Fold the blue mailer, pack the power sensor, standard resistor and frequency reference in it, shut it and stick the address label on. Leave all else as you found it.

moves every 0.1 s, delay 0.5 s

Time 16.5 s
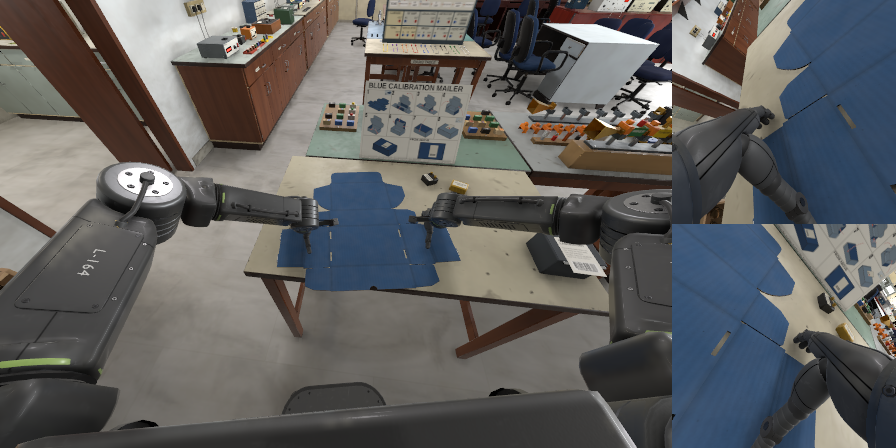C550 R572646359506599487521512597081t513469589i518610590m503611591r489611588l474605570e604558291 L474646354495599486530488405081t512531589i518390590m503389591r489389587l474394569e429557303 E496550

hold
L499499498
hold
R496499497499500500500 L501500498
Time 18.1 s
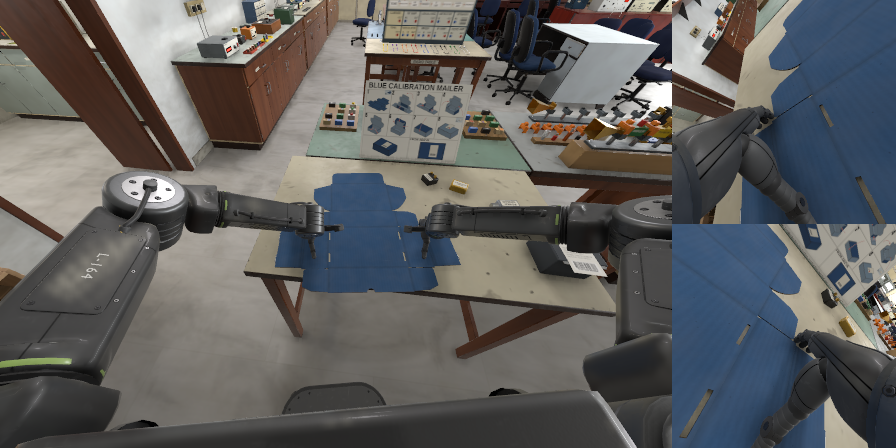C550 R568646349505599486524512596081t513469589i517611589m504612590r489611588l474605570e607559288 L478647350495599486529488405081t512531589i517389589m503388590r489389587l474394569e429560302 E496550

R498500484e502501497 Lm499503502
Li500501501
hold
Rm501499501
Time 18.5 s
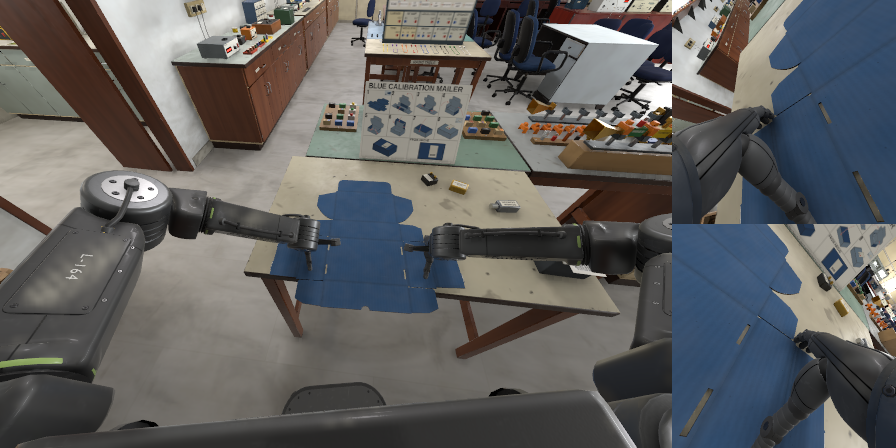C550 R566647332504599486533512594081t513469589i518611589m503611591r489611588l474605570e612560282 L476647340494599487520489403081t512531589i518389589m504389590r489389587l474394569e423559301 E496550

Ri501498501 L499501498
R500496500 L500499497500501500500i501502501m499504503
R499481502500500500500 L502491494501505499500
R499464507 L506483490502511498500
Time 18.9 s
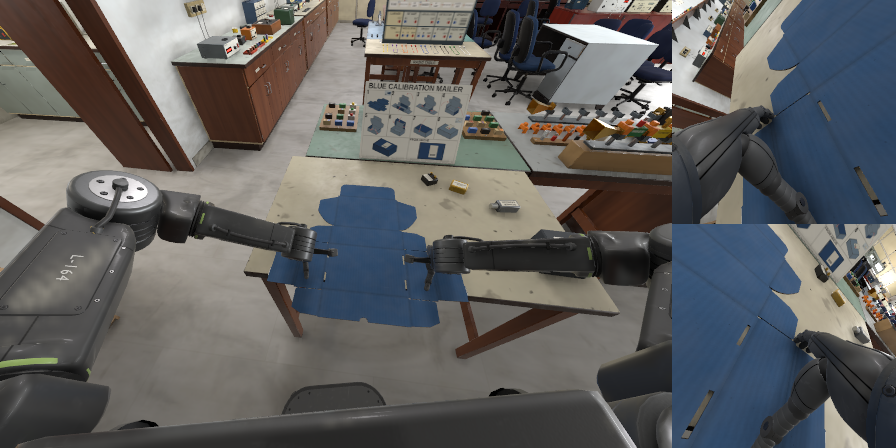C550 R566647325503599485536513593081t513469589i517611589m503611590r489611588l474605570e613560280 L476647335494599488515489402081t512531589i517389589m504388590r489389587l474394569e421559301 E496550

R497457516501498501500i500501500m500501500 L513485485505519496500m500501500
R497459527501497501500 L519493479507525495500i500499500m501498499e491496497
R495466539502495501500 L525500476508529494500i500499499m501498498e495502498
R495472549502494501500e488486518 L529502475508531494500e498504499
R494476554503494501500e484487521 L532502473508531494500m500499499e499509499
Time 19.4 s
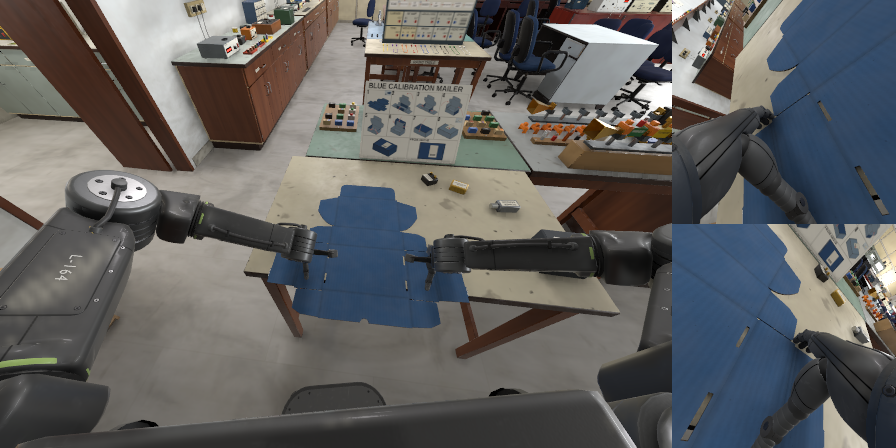C550 R566645325503599485536513592081t513469589i518609590m504610591r489611588l474605570e614559279 L476646335493599488513489401081t512531589i518391590m503391592r489389587l474394569e420558300 E496550

R494477555503494502500e482489522 L535500471508531493500e502509500
R494477554504494502500e481490522 L539499467508531493500
R494476554504493502500e479493523 L541498466509530493500
R494476555504493501500 L537500468509526493500
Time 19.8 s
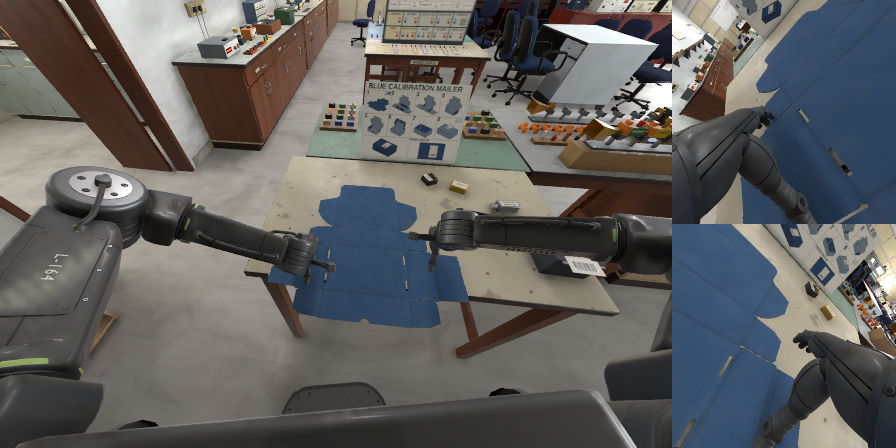C550 R565632334503599486533512594081t513469589i518610590m504611591r489611588l474605570e614554279 L482643329496600497486496401081t512531589i518390590m503390592r489389587l474394569e418556300 E496550

R494476556503493501500 L530503473509521493500
R493477556503494501500 L518508482509513492500
R493477556504494502500 L508511491509507491500
R493477555504494502500 L501513497509502490500
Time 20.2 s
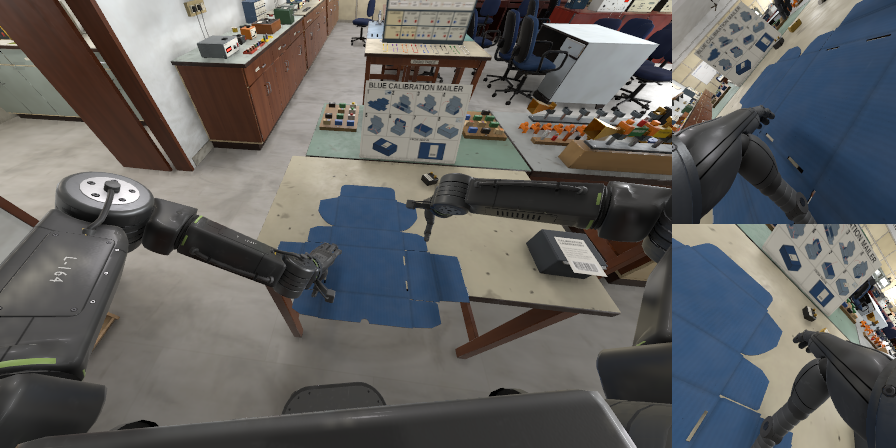C550 R563623353502599489526510596081t513469589i518610590m504611591r489611588l474605570e609550286 L495643320504600506451508413081t512531589i518390589m503390591r489389587l474394569e418559299 E496550

R494479552504494501500e463500524 L498513500509500490500
R495485536e471500517 L497512501509500490500t501500500
L497511501508500491500
L498508500506500494500
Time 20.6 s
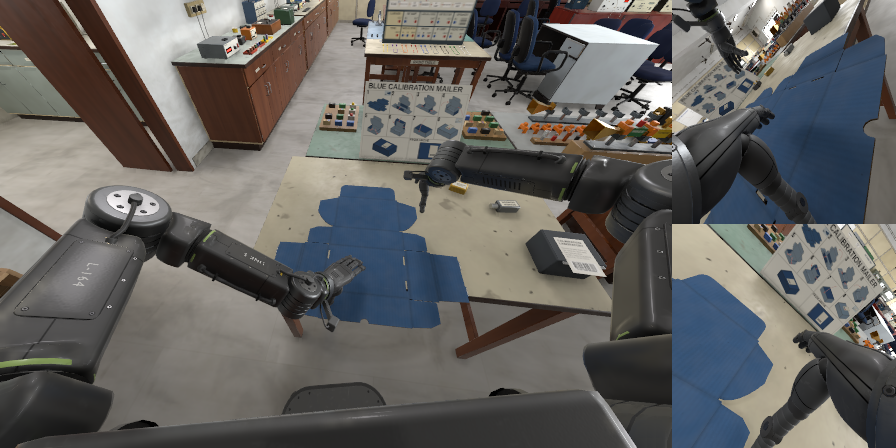C550 R562617370501600491518508598081t513469589i518610590m504611591r489611588l474605570e600548294 L505644311513598514432519429081t512531589i518390589m503390591r489389587l474394569e420566299 E496550

R500499499501500500500
Lt500499500
R500500499
hold
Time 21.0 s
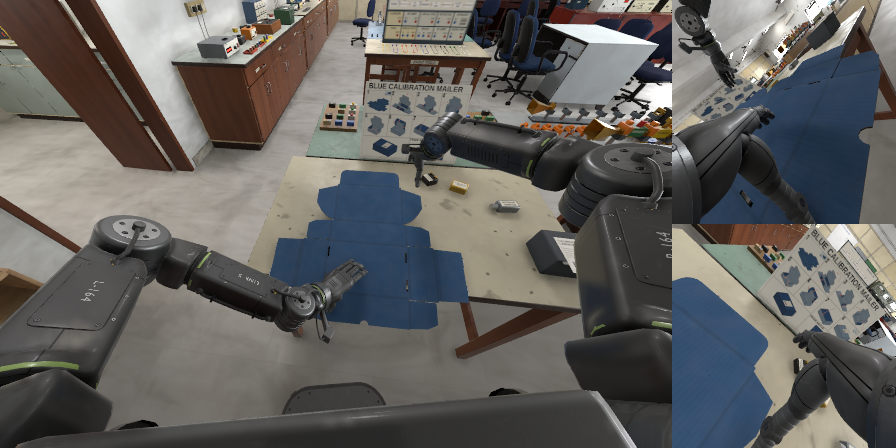C550 R560610389499600494511506599081t513469589i518610590m504611591r489611588l474605570e590548302 L507648310524594523432534435081t512532589i518390589m503390591r489389587l474394569e416577294 E496550

hold
Lt501499501
hold
R500499498
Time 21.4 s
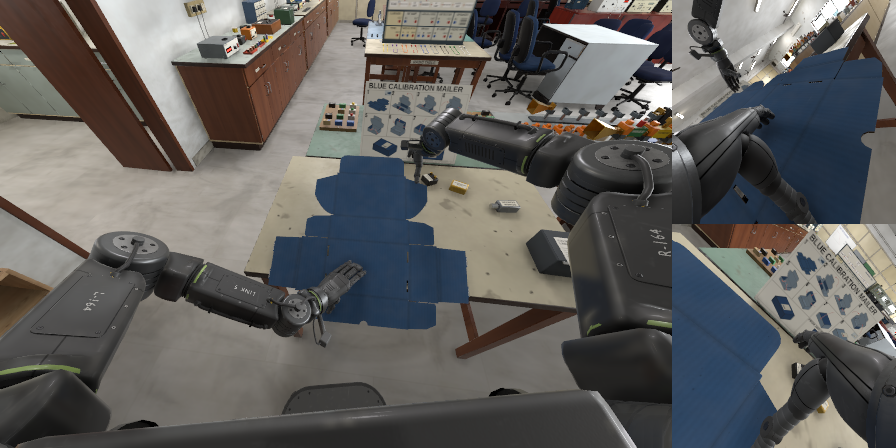C550 R559608392499600496510504599081t513469589i518610590m504611591r489611588l474605570e588548302 L507650311530591529434542437081t513532589i518390589m503390591r489389587l474394569e414581291 E496550

hold
L501500500
Lt500499502
L500500499
Lt499499502
hold
Ri501495505m499496506r499496506l497493507
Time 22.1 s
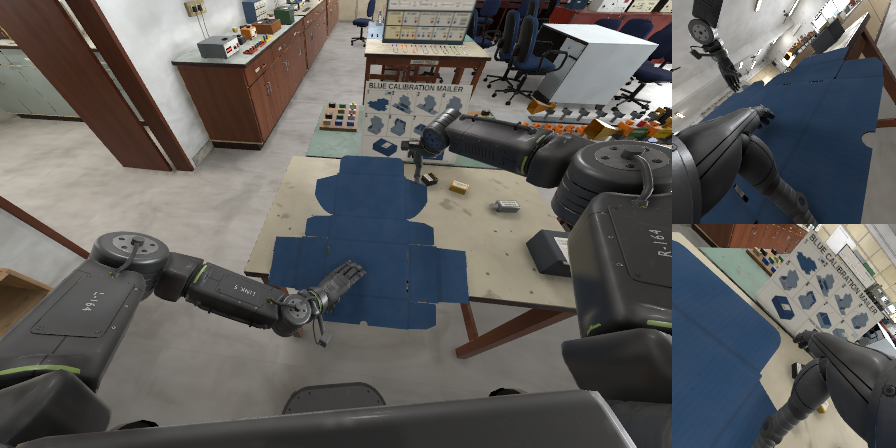C550 R560608392499600496510504599081t513469589i518610590m504611591r489611588l474605570e589548302 L507650311530591529434542437081t513531588i518390589m503390591r489389587l474394569e414581291 E496550

Rm499491506r499489507l499492509
Ri501486508m499487506r499486508 Lt499500500
Ri501486507m499486505r498486507l500489509
Ri503486506m499486504r495485505l496488509
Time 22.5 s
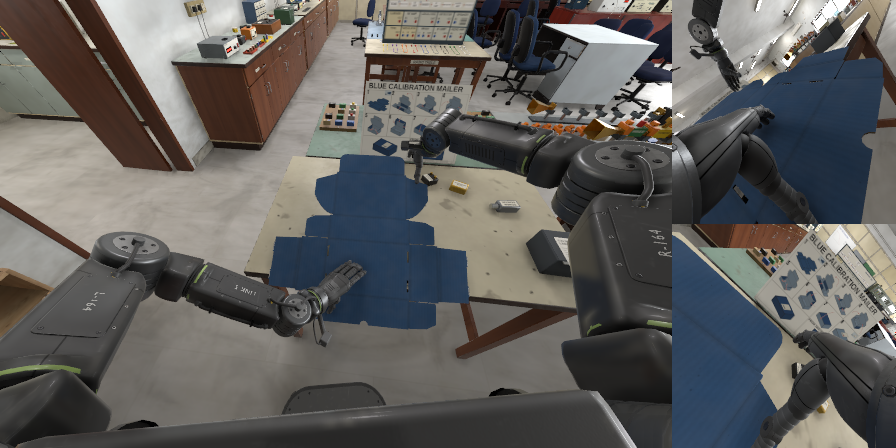C550 R560608392499600496510504599081t513469589i518610590m504611591r489611588l474605570e589548302 L507650311530591529435542437081t513531589i518390589m503390591r489389587l474394569e414581291 E496550

Ri503485505m500485503r496485504l496487508 Lt499500499
Ri502485504m500485502r499485503l496486507
Ri500485503m500485501r501485502l497486505
Ri499485501m500486499r502485501l499486504
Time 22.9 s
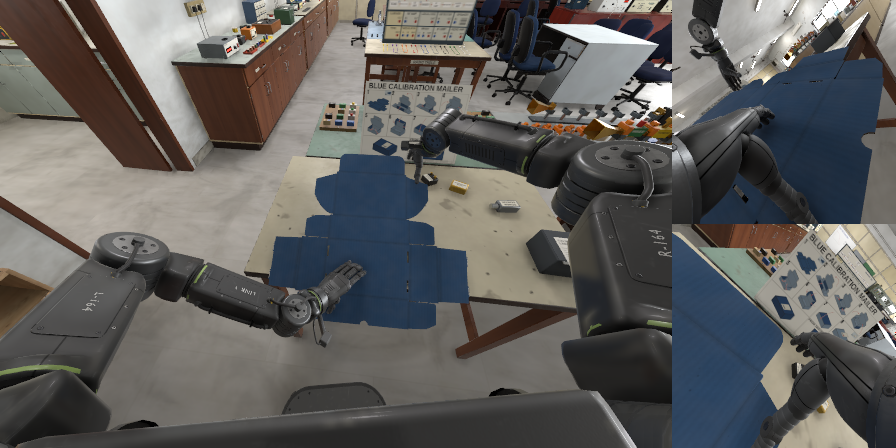C550 R560608392499600496510504599081t513469589i519604595m503603597r488602595l473597579e589548302 L507650311530591529435542437081t513531590i518390589m503390591r489389587l474394569e414581291 E496550

Ri498485500m501486498r502485500l502487503
Ri498485499m501486497r502486499l504487502
Ri498486498m501487496r502486498l505488501
Ri498486497m500487496r502486497l505488500
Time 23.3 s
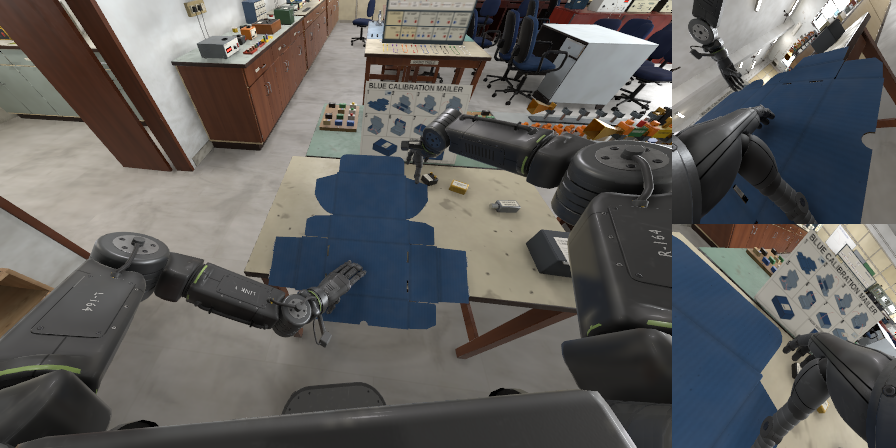C550 R560608392499600496510504599081t513469589i522585603m502585601r484584600l469583588e589548302 L507650311530591529435542437081t513531589i518390589m503390591r489389587l474394569e414581291 E496550

Ri499486496m500489496r502487496l505488499
R500501499i499487495m500490497r502487495l505488498
R500510503i499487494m501491497r502488494l505488497 Lt499500501
R500520507500499500500i499488493m501491497r501488493l505489496
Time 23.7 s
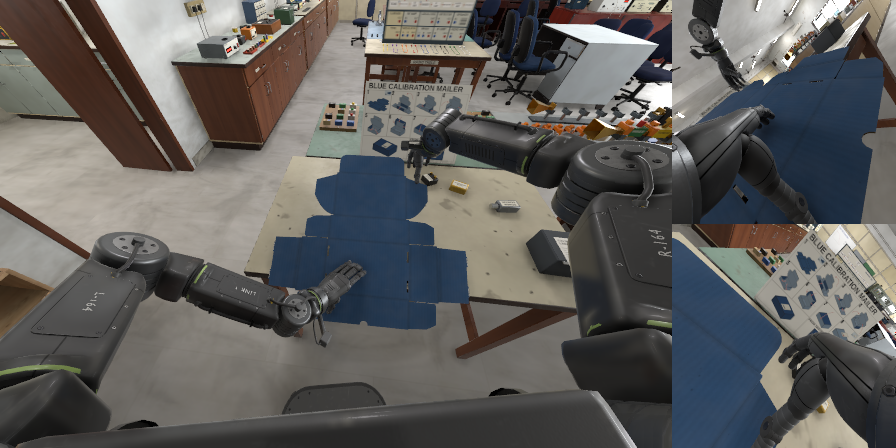C550 R560608392499600496510504599081t513469589i520567604m503568600r487566601l470566593e589548302 L507650311530591529435542437081t513531588i518390589m503390591r489389587l474394569e414581291 E496550

R500527510i499489493m501491497r501489492l504491496
R500529509i499490493m500491497r501490492l503493496 L500500500
R499524500i499491494m500492496r501491492l502495497 Lt498499500
R499518489i499493495m500492496r501493494l502497497
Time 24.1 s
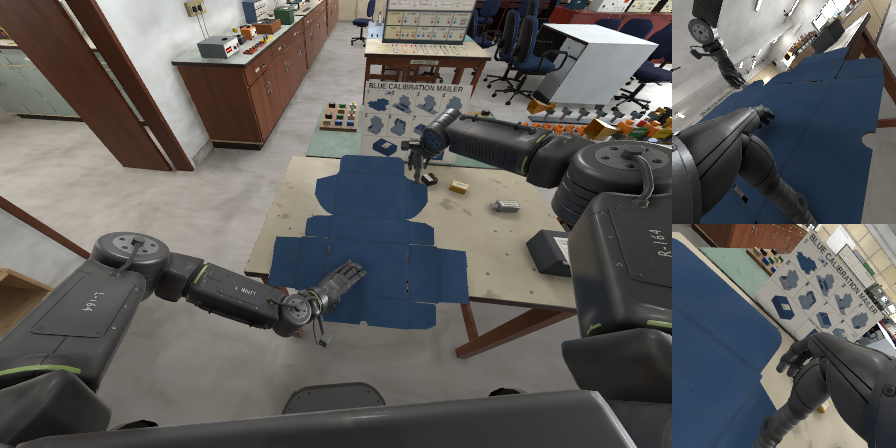C550 R560608392499600496510504599070t513469589i519549599m503553595r489550597l476551593e589548302 L507650311530591529435542437081t513531588i518390589m503390591r489389587l474394569e414581291 E496550

R498512479i499495497m501492495l501498497 L500499499501500499500
R498509475m500492495l501498497 L500500498500500500500t499499500
R498506480501499500500m500495497l501498497 L503502495495499504500
R498503487501498500500l502498497 L505504493490499510500e520484516
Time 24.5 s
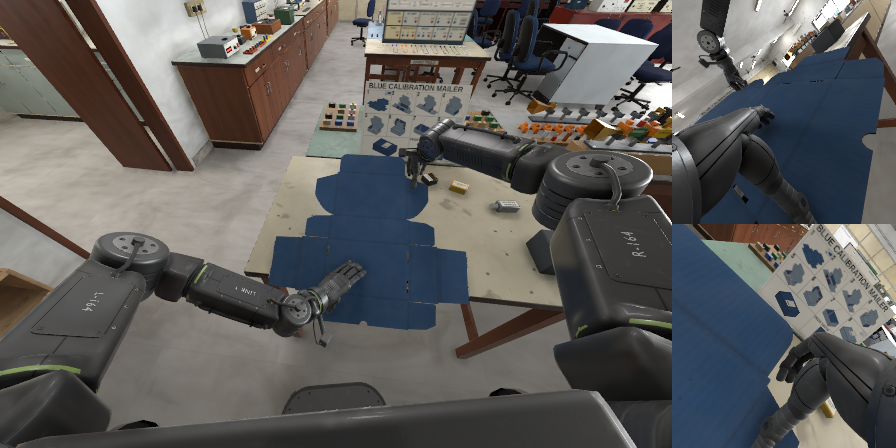C550 R560617395499600495509505599058t513469589i517535591m504542592r491535588l481539588e584554305 L507650311530591529435542437081t513532589i518390589m503390591r489389587l474394569e414581291 E496550

R499501493l502498497e503497498 L504503493487499514500e526473522
R499500494500498500500l502499497 L501500496486500516500
R499500494500498500500l502499497 L499498499485500516500t501500501r500500501
R499500494500498500500r500499499l501499497 L499497500484500516500t501500501m501504503e526462518
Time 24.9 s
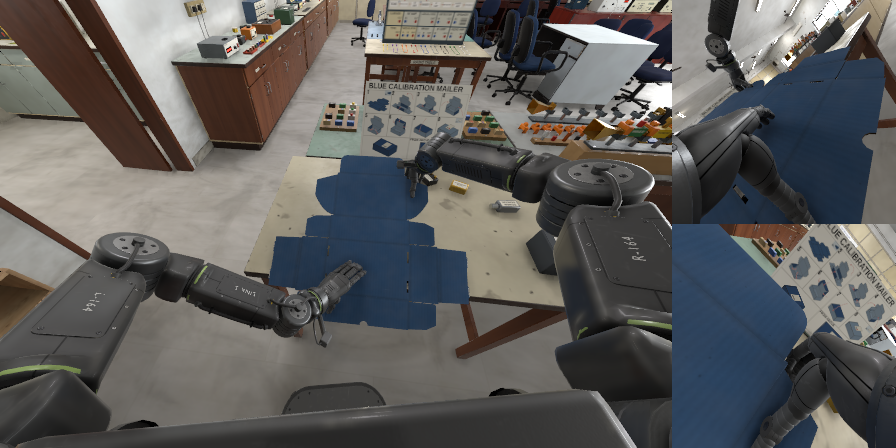C550 R559622390499600496510504599049t513469589i516528586m505533586r492529582l482535584e588555303 L507650311530591529435542437081t512531589i518390589m503390591r489389587l474394569e414582291 E496550

R499501495501498500500r500498498l502499496 L500496501483500517500m502506504e526465515
R499500495501498500500i501500499r500498497l502498496 L500496502483500516500m502507505r501502501e526468512
Rr500497497 L500498501487500512500m502507506e520478508
Rr500499498 Li499500501m502508507
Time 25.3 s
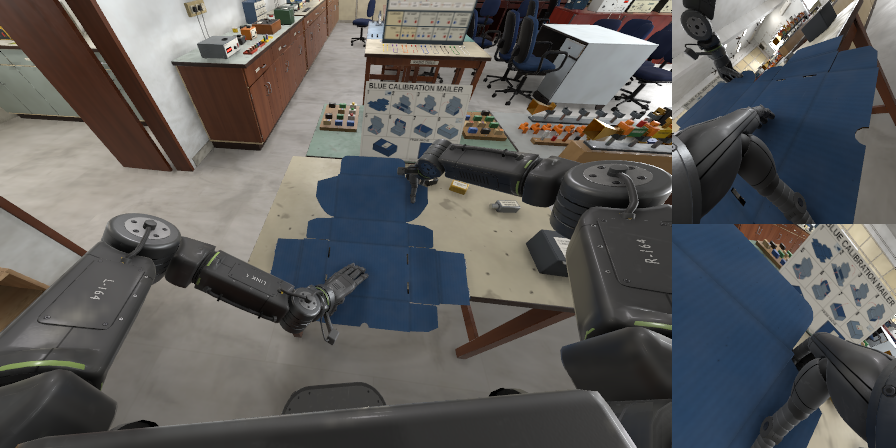C550 R559623387500600497507503600048t513469589i516528586m504530585r492529582l483533581e591554301 L508651309518597518431525432081t511531588i518390589m502386588r489388587l474394569e421574297 E496550

Rr500500499 Lt500501499m502508507
Rr500501500 L499504499497501503500m502508507
Ri499500500r500501501 Lm502509507r500499500
R500499499i499499500
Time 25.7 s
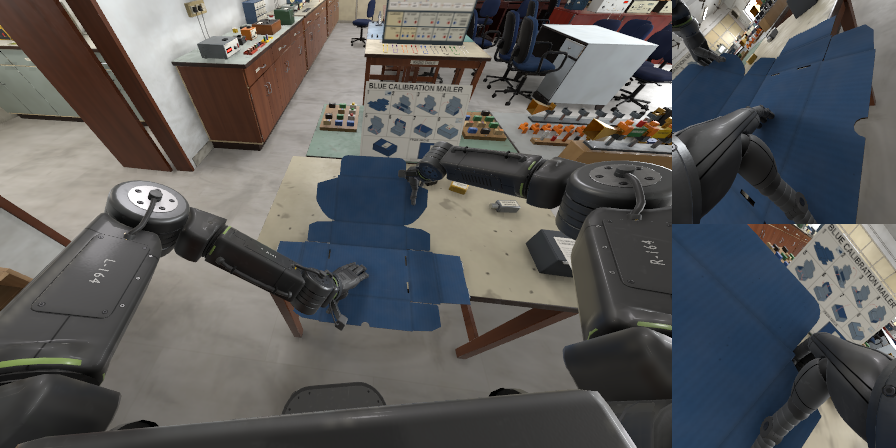C550 R559624386500600498505502600048t513469589i516528587m504530585r492528581l483532577e593554301 L507648309501600501429501429081t512531589i518390589m503386587r489388587l474394569e428563303 E496550

Ri498499500
Ri498498500 Lm502509506
Ri499498499l501500499 Lm502510507
Ri500498498
